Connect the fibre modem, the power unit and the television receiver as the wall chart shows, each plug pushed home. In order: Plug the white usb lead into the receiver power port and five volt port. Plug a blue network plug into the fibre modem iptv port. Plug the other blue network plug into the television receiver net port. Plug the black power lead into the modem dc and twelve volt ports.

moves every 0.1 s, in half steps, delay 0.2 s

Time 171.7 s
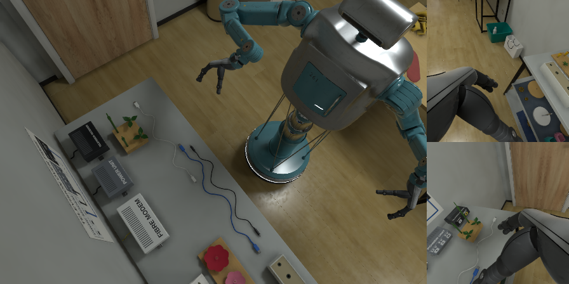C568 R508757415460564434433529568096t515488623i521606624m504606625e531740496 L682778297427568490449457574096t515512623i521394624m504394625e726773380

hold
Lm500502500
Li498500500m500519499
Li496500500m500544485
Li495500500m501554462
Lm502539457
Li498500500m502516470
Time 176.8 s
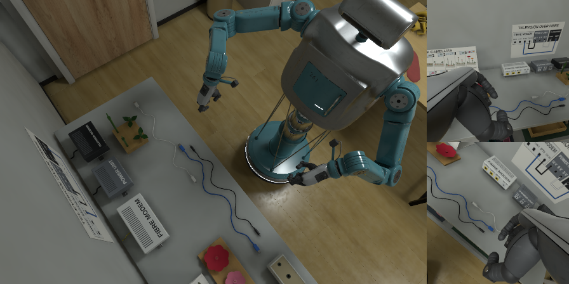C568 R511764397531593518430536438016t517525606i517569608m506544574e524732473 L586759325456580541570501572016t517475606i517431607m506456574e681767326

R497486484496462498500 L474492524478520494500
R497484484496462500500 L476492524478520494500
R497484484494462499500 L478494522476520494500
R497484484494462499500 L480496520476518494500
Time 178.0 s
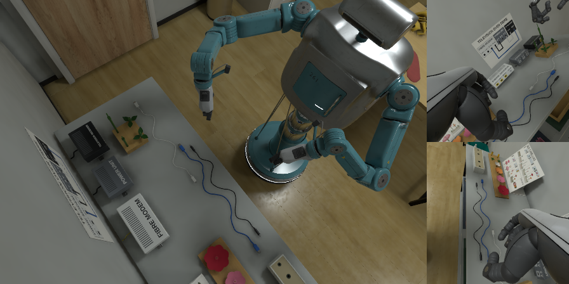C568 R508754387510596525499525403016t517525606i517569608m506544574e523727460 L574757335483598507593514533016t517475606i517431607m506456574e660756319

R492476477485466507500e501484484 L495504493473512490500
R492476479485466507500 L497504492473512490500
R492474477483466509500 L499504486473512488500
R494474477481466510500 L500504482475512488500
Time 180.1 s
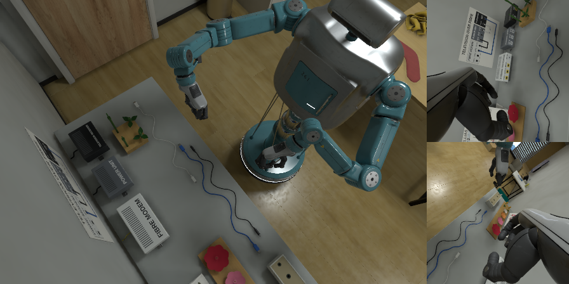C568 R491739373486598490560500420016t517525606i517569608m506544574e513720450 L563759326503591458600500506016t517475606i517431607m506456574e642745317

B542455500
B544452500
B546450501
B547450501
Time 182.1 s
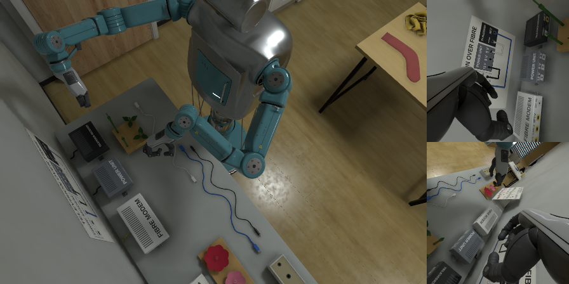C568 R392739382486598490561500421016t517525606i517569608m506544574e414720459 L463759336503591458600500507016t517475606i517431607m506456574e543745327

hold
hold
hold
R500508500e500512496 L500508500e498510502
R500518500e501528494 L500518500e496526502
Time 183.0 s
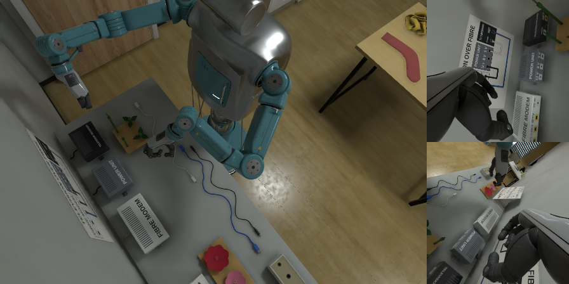C568 R392743382486598490561500420016t517525606i517569608m506544574e414725459 L463762336503591458600500507016t517475606i517431607m506456574e543750327

R500550500e494558495 L500548500e496554500
R500544500e494554495 L500544500e494550497
R500542500e494550495 L500544500e492548497
R500544500e494552495 L498544500e492550497
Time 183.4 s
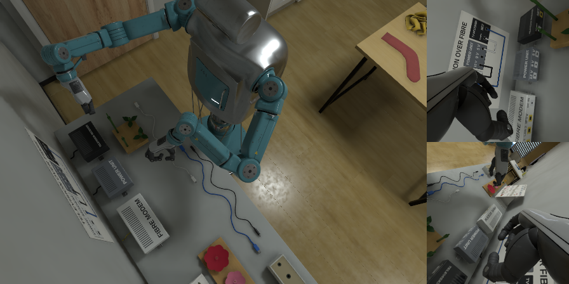C568 R392753382486598489561500421016t517525606i517569608m506544574e413738457 L463773336503591458600500506016t517475606i517431607m506456574e542762327

R500542500e492550497 L500542500e492548497
R500542500e492550497 L500542500e492548495
R500540500e492550495 L500540498e490548495
R500544500502500498500e492552495 L500542500500500498500e490550495
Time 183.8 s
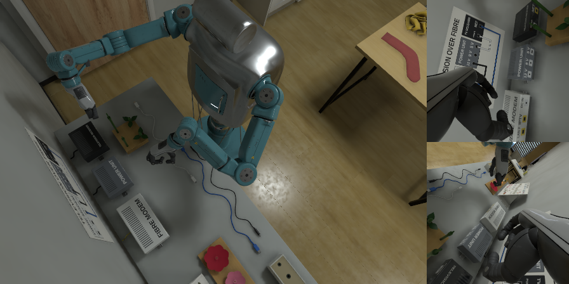C568 R392762382486598490561500421016t517525606i517569608m506544574e412749457 L463782336503591458600500506016t517475606i517431607m506456574e541772327

R500544500e492552495 L500544500e490550495
R500544500500500500500e492554497 L500544500e492550495
R500542500e492554497 L500542500e492550495
R500540500e490550497 L500540500e490550495
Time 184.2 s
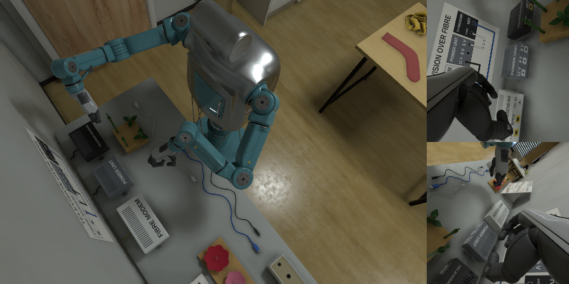C568 R392771382487599490561500421016t517525606i517569608m506544574e410760456 L463791336504591458600499506016t517475606i517431607m506456574e539782326

R500542500e490552497 L500540500e490550495
R500542500e490552497 L500542500e490550495
R500540500e490552497 L500540500e490550495
R500538500e490550495 L500538500e488550495
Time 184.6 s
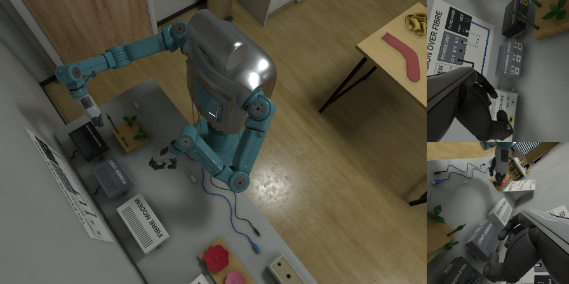C568 R392780382486599490561500421016t517525606i517569608m506544574e408771456 L463800336504591458600499506016t517475606i517431607m506456574e537793325

R500532500e488548495 L500532500e484548495
R502522502e491540493 L500522500500500502500e482540494
L502512502e488522499
L502502502e496508502
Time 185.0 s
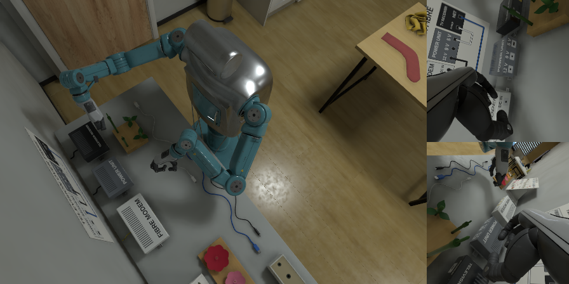C568 R392789382486599490561500420016t517525606i517569608m506544574e405783455 L463808336503591458600499506016t517475606i517431607m506456574e534805324

hold
R500504500500500500500
hold
R500502500
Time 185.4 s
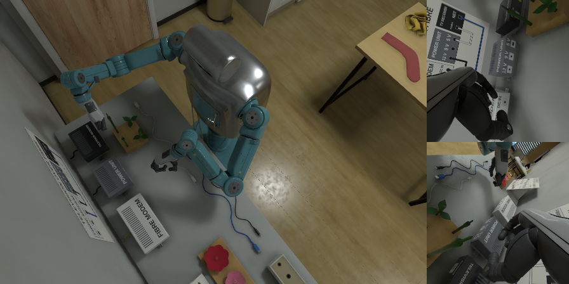C568 R392788382486599490561500421016t517525606i517569608m506544574e405784454 L463808336503591458600500506016t517475606i517431607m506456574e533806324

R502506500
R504532498502500496500
R504560496507500491500
R506580497509500489500
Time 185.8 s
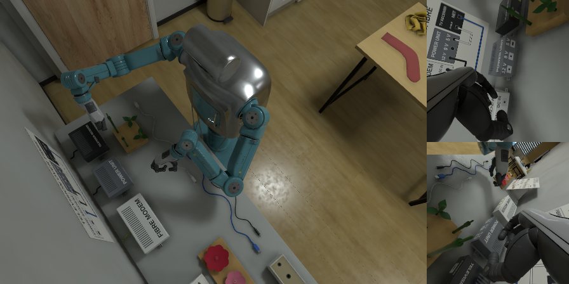C568 R392789382486598490561500421016t517525606i517569608m506544574e405784454 L463809336503591458600500506016t517475606i517431607m506456574e533806324

R508588495509500487500
R510590495509500487500
R510586497507500489500
R506578499505500492500
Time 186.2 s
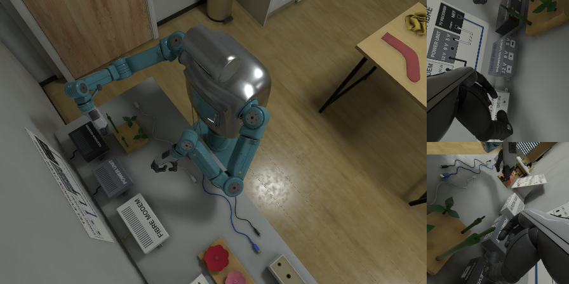C568 R394804382494600495561500421016t517525606i517569608m506544574e407791455 L463809336503591458600500507016t517475606i517431607m506456574e533806324

R502570498
R500562498
R500556500
R500554500500500500500
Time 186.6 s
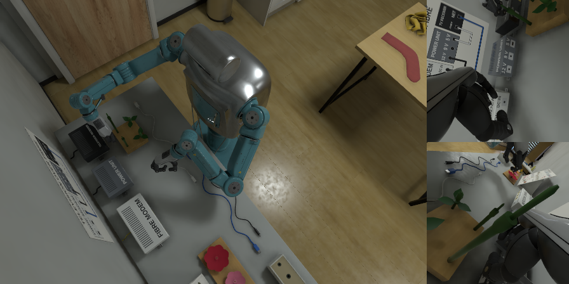C568 R395821381500600499561500421016t517525606i517569608m506544574e410798456 L463809336503591458600500506016t517475606i517431607m506456574e533806324

R500554500
R500554500
R500552500
R500546500
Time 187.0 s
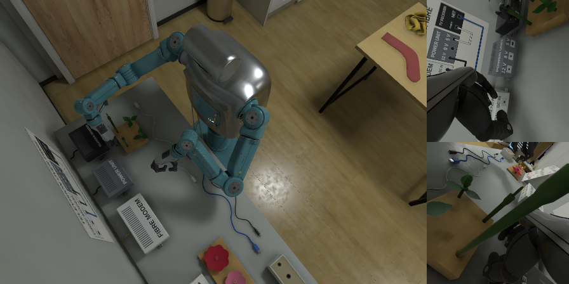C568 R395834381500600499561500420016t517525606i517569608m506544574e413804457 L463809336503591458600500506016t517475606i517431607m506456574e533806324

R502538500
R506528505
R509518507
R513508511
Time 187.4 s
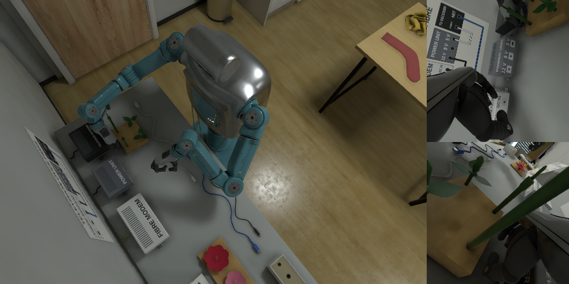C568 R395842381500600499561500421016t517525606i517569608m506544574e414806458 L463809336503591458600500507016t517475606i517431607m506456574e533806324

R517502514
R519500514
R519500514
R519500516
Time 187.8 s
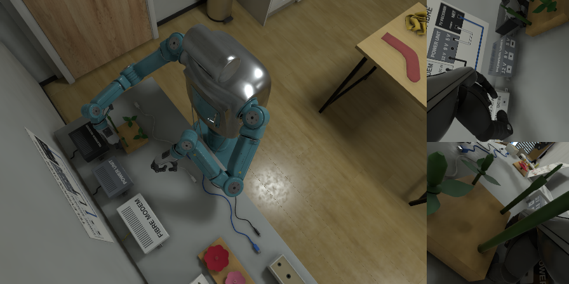C568 R398844383499600499561500420016t517525606i517569608m506544574e415809461 L463809336503591458600500506016t517475606i517431607m506456574e533806324

R521500516 L500500500
R519500516
R519500514t501500501
R519500514
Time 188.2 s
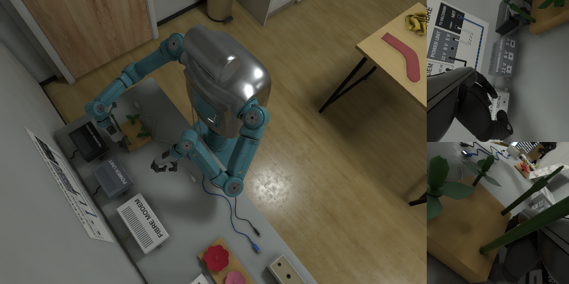C568 R402844386500600499561500420016t516525606i517569608m506544574e416811465 L463809336503591458600500506016t517475606i517431607m506456574e533806324

R519500514
R513500511
R506500505
R496500496t502500500
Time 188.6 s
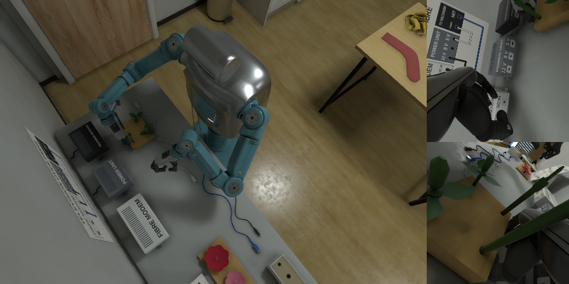C568 R406844389500600499561500420016t517525607i517569608m506544574e417812469 L463809336503591458600500506016t517475606i517431607m506456574e533806324

R489494491
R483476486t501500500
R479454484t499500500
R481434486
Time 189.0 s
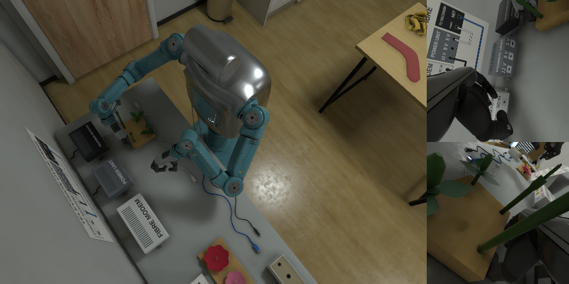C568 R405844389500600499561500420017t518525607i517569608m506544574e417812468 L463809336503591458600500507016t517475606i517431607m506456574e533806324

R485422489
R491410493
R492402495
R494400495
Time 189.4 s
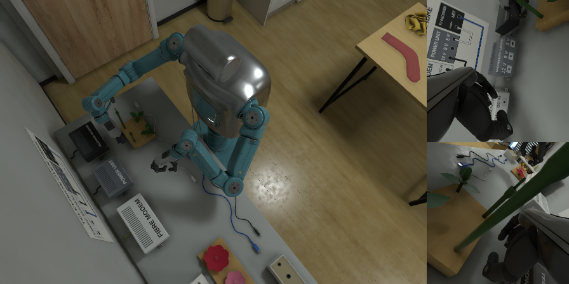C568 R401831386500600499561500420017t517525607i517569608m506544574e413806463 L463809336503591458600500507016t517475606i517431607m506456574e533806324

R496402496
R496414496
R496430498e483454486
R498462500e488468497
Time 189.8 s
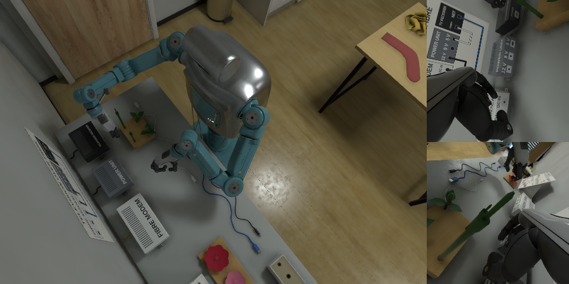C568 R400811385500600499561500421017t517525607i517569608m506544574e409797458 L463809336503591458600500507016t517475606i517431607m506456574e533806324

R498486500
R500500500
hold
hold
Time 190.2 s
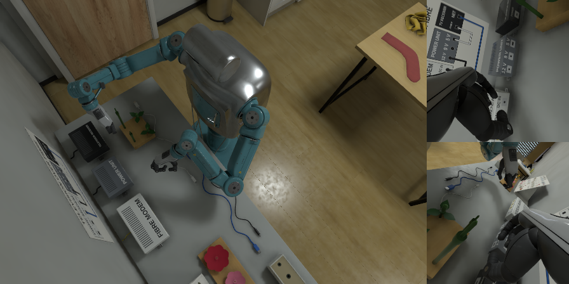C568 R400801385500600499561500420017t517525607i517569608m506544574e407790457 L463809336503591458600500506016t517475606i517431607m506456574e533806324

hold
R484492521500508502500
R464482543502518502500
R448474564502526504500e485480561
R441470573499528506500e483472577
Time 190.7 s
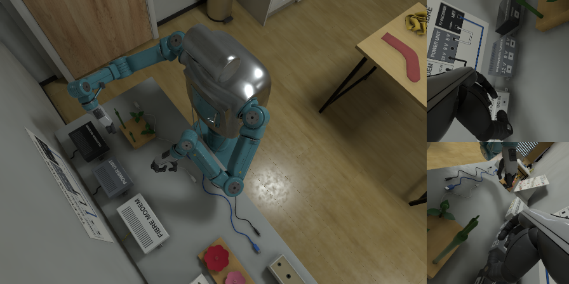C568 R399801386499600499559500419017t517525607i517569608m506544574e406790458 L463809336503591458600500507016t517475606i517431607m506456574e533806324

R441472581499530506500e489476583
R444476587500532504500
R450486592499534506500
R458496595501534506500
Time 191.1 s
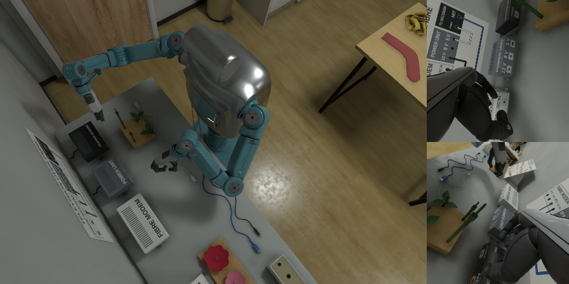C568 R387795401495600500542502409017t517525607i517569608m506544574e404786473 L463809336503591458600500506016t517475606i517431607m506456574e533806324

R465506599501534506500
R471512602499532506500
R473516602499532506500
R475516600502532504500 L500500500
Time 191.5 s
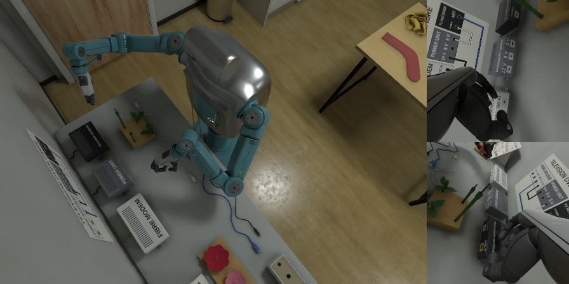C568 R378794421492600502518503402017t517525607i517569608m506544574e406785492 L463809336503591458600500506016t517475606i517431608m506456574e533806324

R478516590502530504500e544474590
R481514579502526504500e542478572
R484512573500522504500e538500552
R481512579502524504500e535530533
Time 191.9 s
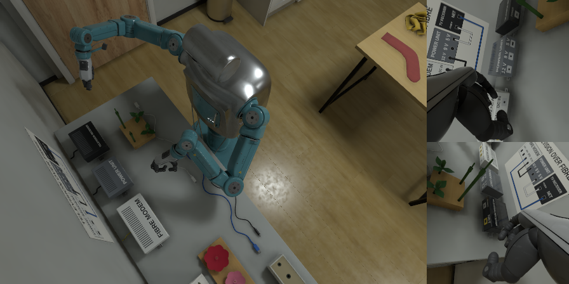C568 R372797441488599504496503400017t517525607i517569608m506544574e414781513 L463809336503591458600500506016t517475606i517431607m506456574e533806324

R478516586502528504500
R477518596501530506500
R477520602501532506500
R475520604502534504500
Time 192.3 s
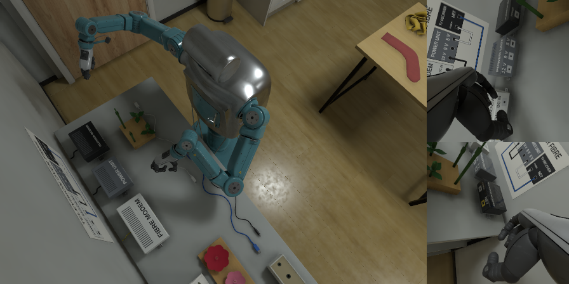C568 R368800457486599506478503402017t517525607i517569608m506544574e422786521 L463809336503591458600500506016t517475606i517431607m506456574e533806324

R475520602502534504500
R475520602504534504500
R475520602504534504500
R475520602501534506500
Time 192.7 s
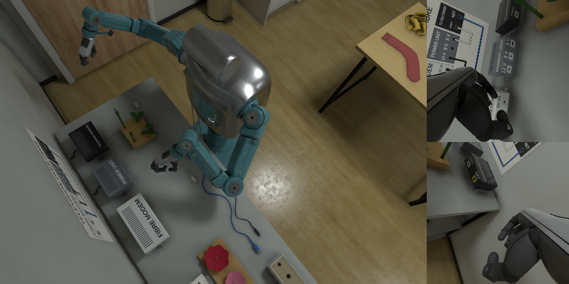C568 R363803479483598509456501410017t517525607i517569608m506544574e429797523 L463809336503591458600500506016t517475606i517431607m506456574e533806324

R475522602501534506500
R475522602501532506500
R475520602502532504500
R477520598502532504500
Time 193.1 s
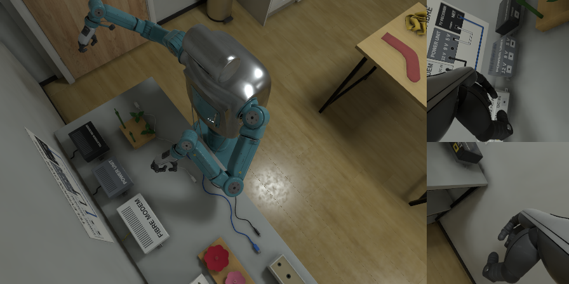C568 R358807500482597513436499423017t517525607i517569608m506544574e435802524 L463809336503591458600500506016t517475606i517431607m506456574e533806324

R478520590502530504500
R485514559502520504500
R494508524
hold
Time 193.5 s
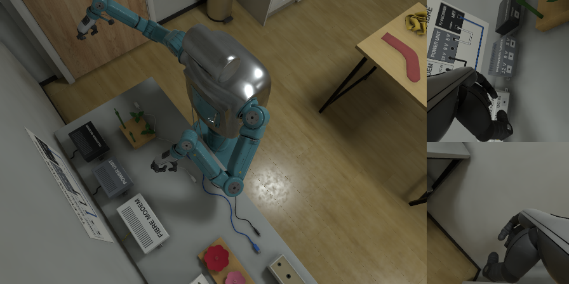C568 R353810520482597518421496439017t517525607i517569608m506544574e437803525 L463809336503591458600500506016t517475606i517431607m506456574e533806324

hold
hold
hold
R500500500
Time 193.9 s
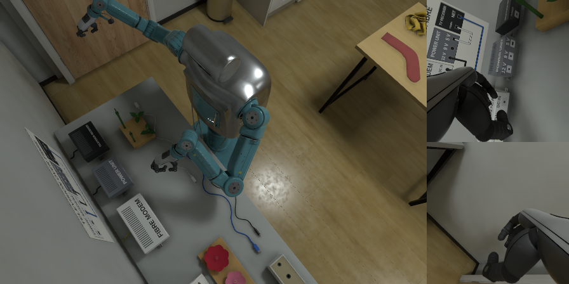C568 R352811524482596519419496442017t517525607i517569608m506544574e438804525 L463809336503591458600500507016t517475606i517431607m506456574e533806324

B500505500
B500513501
B500523502
B500533503
B501541504
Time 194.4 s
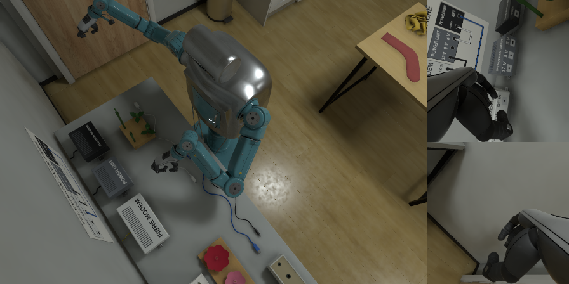C568 R353811522482597519419496442017t517525607i517569608m506544574e439804523 L465809335503591458600500507016t517475606i517431607m506456574e535806322

B501549505
B501555505
B501561505
B501565506
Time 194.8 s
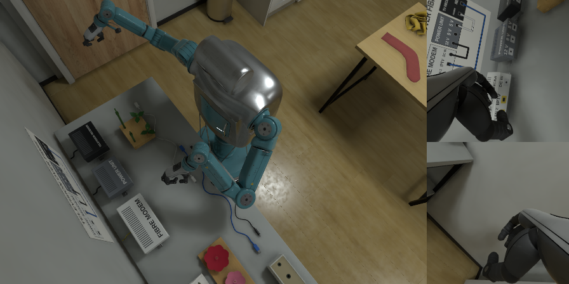C568 R364811507482597519419496441017t517525607i517569608m506544574e449804509 L477809321503591458600500508016t517475606i517431607m506456574e548806309

B500567506
B500568506
B501567506
B501565506
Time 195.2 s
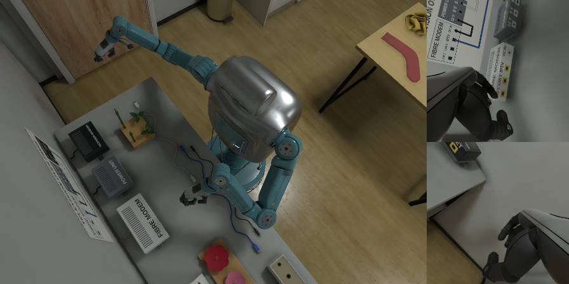C568 R381811482481596518420496440017t517525607i517569608m506544574e467804487 L498809298504591458600500510016t517475606i517431607m506456574e569806288

B501562506
B501558505
B501552505
B501544504
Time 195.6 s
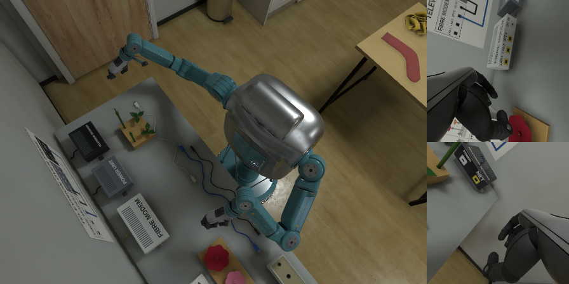C568 R400811458481596518421496438017t517525607i517569608m506544574e485804464 L520809276505591458599500511016t517475606i517431607m506456574e590806267

R498502502 B500536503
B500527502
B500518502
B500508501
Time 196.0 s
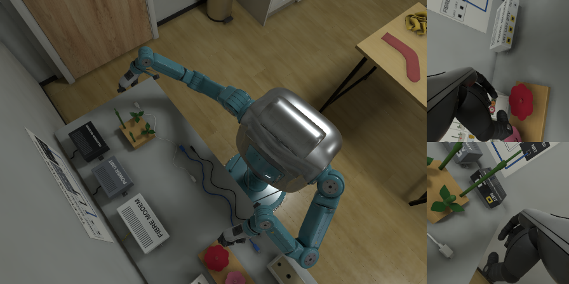C568 R413811441481596518422496437017t517525607i517569608m506544574e498804448 L535809261505591458599500512016t517475606i517431607m506456574e606806253

hold
hold
R500528502 B500500500
R502556500500502500500
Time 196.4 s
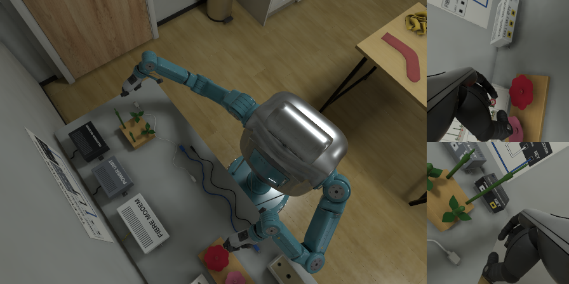C568 R416811438481596518422496437017t517525607i517569608m506544574e501804445 L539809258505591458599500513016t517475606i517431607m506456574e610806250

R502582502
R500592502500502500500
R500596502500502500500
R500592502
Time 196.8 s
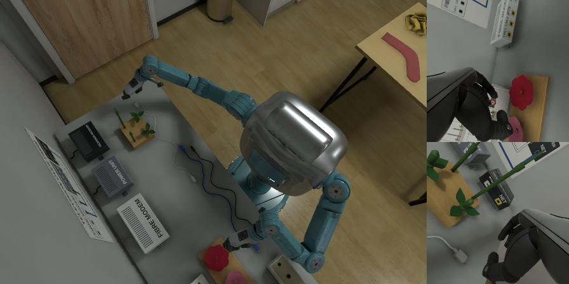C568 R416821438481597518422496438017t517525607i517569608m506544574e504808443 L539809258506591458599500513016t517475606i517431607m506456574e610806250

R500580500500502500500
R500564500
R500548500
R500534500
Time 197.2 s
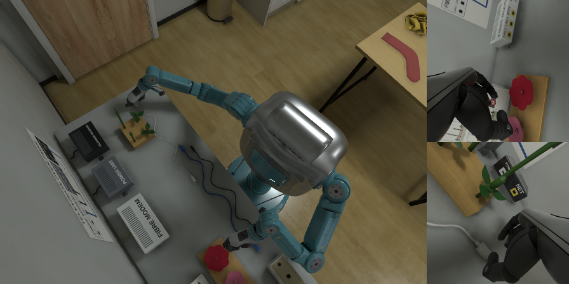C568 R416840438482597518421496439017t517525607i517569608m506544574e509815440 L539809258506591458599500513016t517475606i517431607m506456574e610806250

R500518500
hold
hold
Rt500503500i500497500
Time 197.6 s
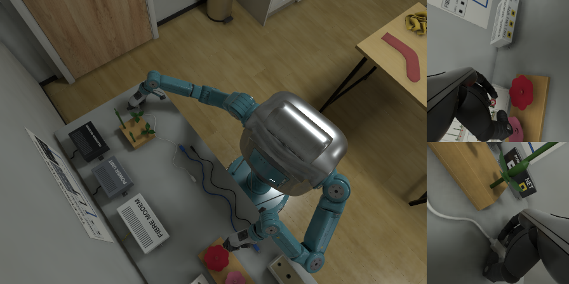C568 R416847438481597518421496439017t517525607i517569608m506544574e511817439 L539809258505591458599500513016t517475606i517431607m506456574e610806250

Rt501505500i501495500
Ri501495500
Ri501495500
Ri500495500
Rt500502500i500495500
